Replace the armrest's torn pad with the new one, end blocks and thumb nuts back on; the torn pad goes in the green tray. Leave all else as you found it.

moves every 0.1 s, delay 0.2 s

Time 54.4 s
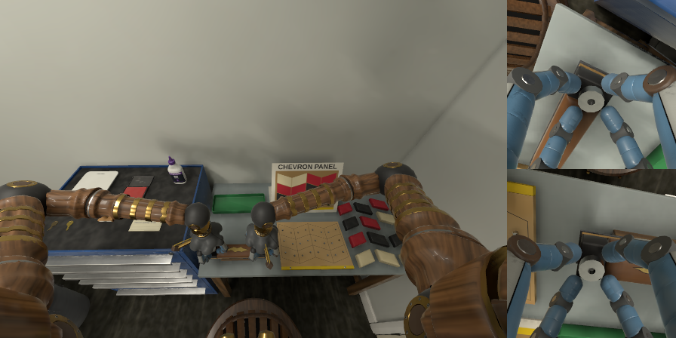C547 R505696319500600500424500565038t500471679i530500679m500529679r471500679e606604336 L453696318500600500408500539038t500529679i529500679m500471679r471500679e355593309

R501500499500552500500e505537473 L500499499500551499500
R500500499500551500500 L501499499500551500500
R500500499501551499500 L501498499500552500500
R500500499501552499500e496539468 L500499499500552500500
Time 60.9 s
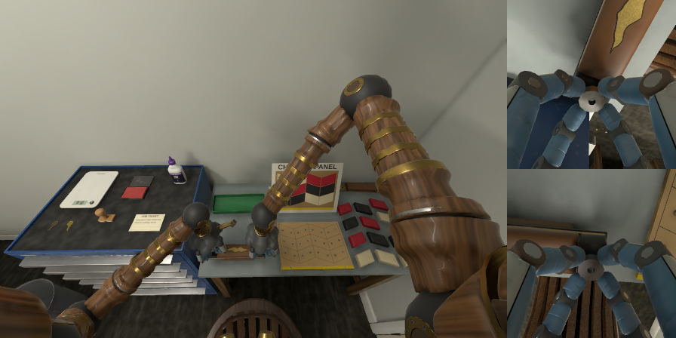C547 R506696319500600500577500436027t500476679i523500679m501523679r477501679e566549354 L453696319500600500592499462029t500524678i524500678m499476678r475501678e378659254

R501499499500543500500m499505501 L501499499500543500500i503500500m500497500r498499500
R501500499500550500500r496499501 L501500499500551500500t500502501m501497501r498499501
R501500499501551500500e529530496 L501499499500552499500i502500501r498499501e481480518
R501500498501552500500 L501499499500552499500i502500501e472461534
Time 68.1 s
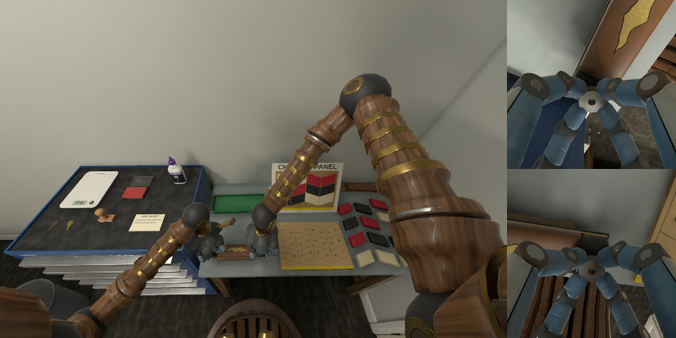C547 R505696319500600500582500442023t500479678i521501679m499522678r479501678e565548354 L453696318500600500595500469023t500522678i521500678m500479678r479501679e382662251

R501499499500505500500i501500500m500501500r499500500e510507500 L501499498500505500500t500501500i501500500m500499500r499500500e490493509
R501499499500505500500t500499500i501501500m500502500r499500500 L501499498500505500500t500501500i501500500m500499500r499500500
R501499499500505500500t500499499i502501499m500502499r498500499 L501499499500504500500t500502499i501500499m500499499r498500499
R501499499500505500500t500498499i502501499m500503499r497500499 L500499499500504500500t500503499i502500499m500498499r498500499
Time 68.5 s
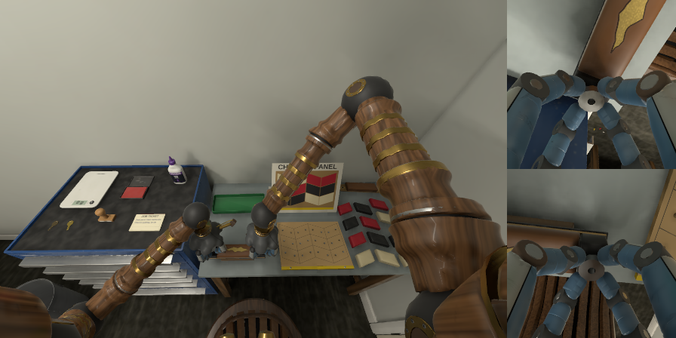C547 R505696319500600500578500438027t500477679i523500679m500523679r477501679e567550354 L453696318500600500593500463028t500524679i524500679m500476679r477501679e378659254

R501499499500516500500t500494500i505500500m500505500r494500500 L500499499500516500500t500505500i506500499m500495500r494500500
R501500499500535500500r495500501 L501499499500535500500r495500500
R501500499500547500500m500503501 L501500499500548500500i503500500
R501500499501551500500i502499500 L501500500500552499500r499499500
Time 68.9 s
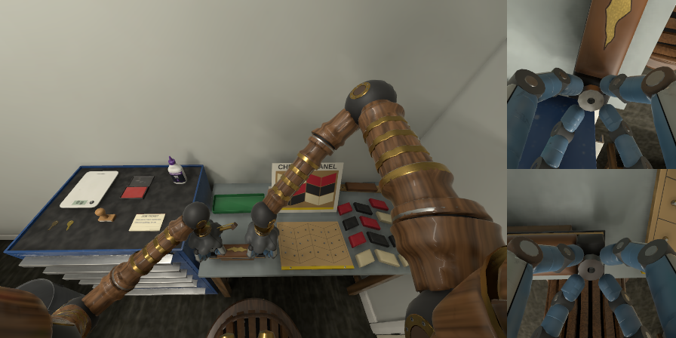C547 R506696319500600500557500418036t500472679i527501679m500528678r472501678e573555354 L453696318500600500579500439037t500529679i528500678m500472678r472501679e373654260

R501500499501552500500r499499500e528531495 L501499500500552499500e483480517
R501500499500552500500 L500499499500552499500e474459534
R500500498500551500500 L500499498500551499500
R500500499501551500500 L500499499500554500500
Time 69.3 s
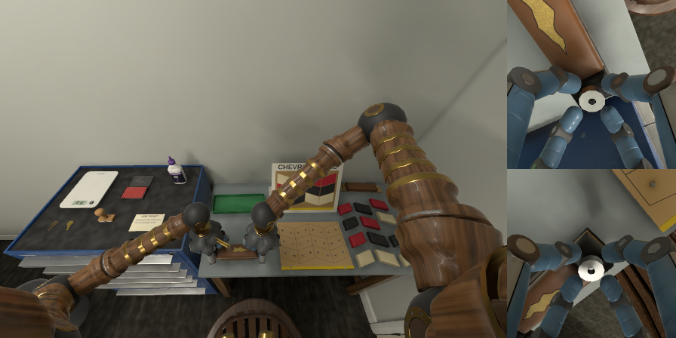C547 R506696319500600500491500400038t500471679i529500679m500529679r471500679e583565352 L453696318500600500521500402039t500529679i529500678m500471679r471500679e365645267

R500500499501551500500e522534489 L501499500500553499500
R501500499500552500500 L501499500499552499500
R501500499500552500500 L500499499499551499500
R501499499501551500500e517535484 L500499498500551500500
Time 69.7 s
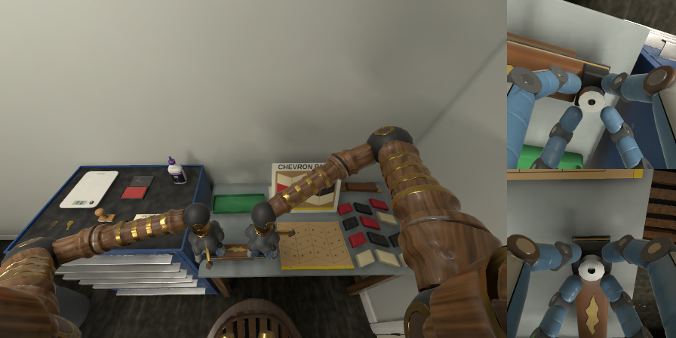C547 R506696319500600500422500437038t500471679i529500679m500529679r471500679e594580348 L453696318500600500444500417039t500529679i529500678m500471679r471500679e355624285

R500499498501551500500 L500498499500552500500
R500500498500552500500e514535482 L500499499500552499500
R501501499500552500500 L501499500500551499500
R501500500501551500500 L500499499500551500500
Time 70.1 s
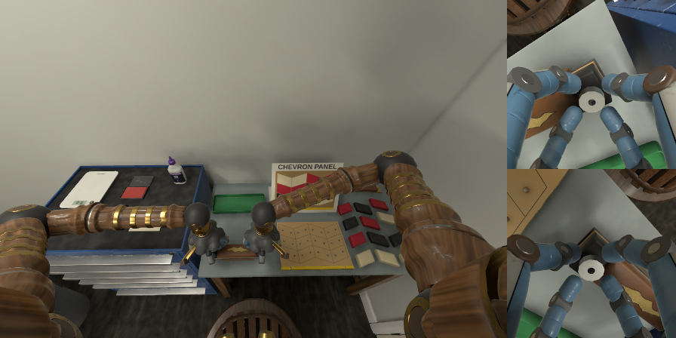C547 R505695319500600499401500512038t500471679i529500679m500529679r471500679e603596341 L453696318500600500402500483039t500529679i529500678m500471679r471500679e353606299

R501500499501551500500 L500499499500551500500
R500500499501551499500e505537476 L501499499499552500500e514459528
R500500498500551499500 L501499499499552500500
R500499499500552500500e502537472 L500499500500551499500
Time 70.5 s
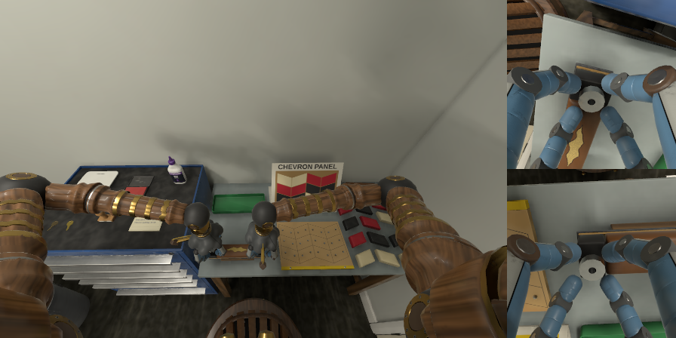C547 R506696319500600500439500580038t500471679i529500679m500529679r471500679e609613330 L453696318500600500419500558039t500529679i529500678m500471679r471500679e356588311

R500500499501552500500 L500499499500551499500
R500500498501551500500 L500499498500551500500e525461524
R500500498501551499500 L500499499500552500500
R501500499501551499500e490538466 L501499500500552500500
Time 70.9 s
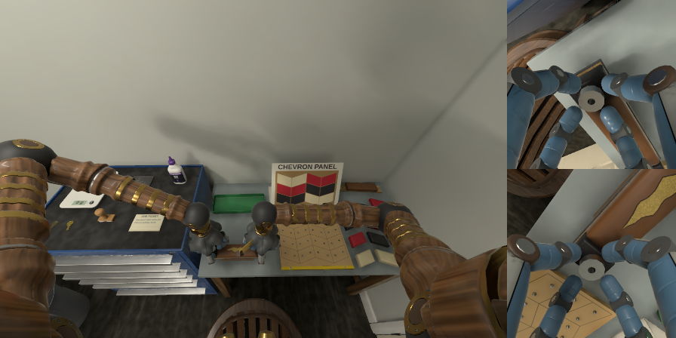C547 R505696319500600499515501599038t500471679i529500679m500529679r471500679e609630317 L453696318500600500485500599039t500529679i529500678m500471679r471500679e364572322

R500500499501551500500 L500499499500551500500
R500499499501552500500e484535463 L500499499500551499500
R500499498500540499500 L500499499500539499500
R500500498500518499500 L500499499500518500500
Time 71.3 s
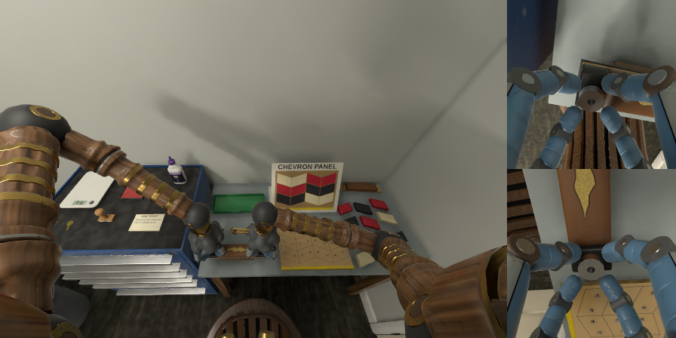C547 R505695319499600500581501558038t500471679i529500679m500529679r471500679e606648300 L453696318500600500561500579039t500529679i529500678m500471679r471500679e377556332

hold
hold
hold
R500499499501500500500 L500499499500500500500
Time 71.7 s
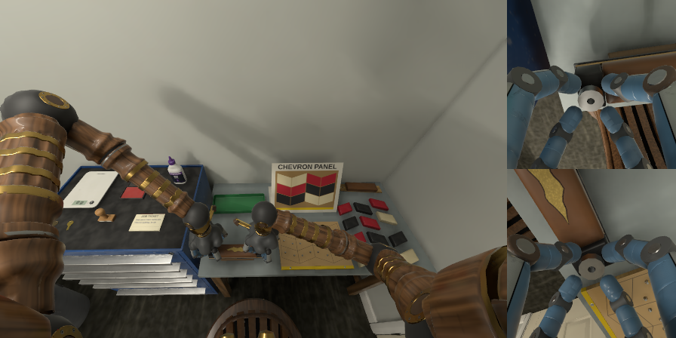C547 R506696319500600499594500535038t500471679i529500679m500529679r471500679e602655293 L453696318501600500579500561039t500529679i529500678m500471679r471500679e384549335

Rt500503500i497500500m500497500r502500500 Lt500497500i498500500m500502500r502500500
Rt500508500i491500500m500495500r508500500 Lt500492500i493500500m500508500r508500500e498503499
R500500499500501500500t500510500i493500500m500495500r510500500 L501500499500501500500t500497500i498500500m500502500r502500500e495506498
R500500500500502500500t500505500i494500500m500494500r505500500 L500500499500502500500t500496498i493500497m500507497r507500497e498503499
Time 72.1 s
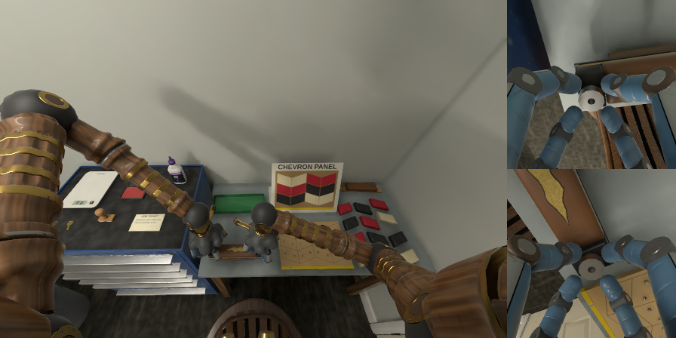C547 R505696319500600500594500535035t500472679i528500679m500527679r472500679e602654293 L453696318501600500579500561036t500527679i528500678m500472679r472500679e384549335

Rt500499500i499500500m500494500r505500500 L500500499500502500500t500498500i498500500m500502500r502500500e500501500
R501501499500501500500t500505497i494499497m500495497r505500497 L501500499500502500500t500496501i497500501m500503501r503500501
R500501499500502500500t500511495i487500493m500489493r513500493 Lt500502500i503500501m500502501r498500501
R500501499500502500500t500516492i480500489m500484490r519500489 L501500499500501500500t500499499i499500499m500502499r502500499
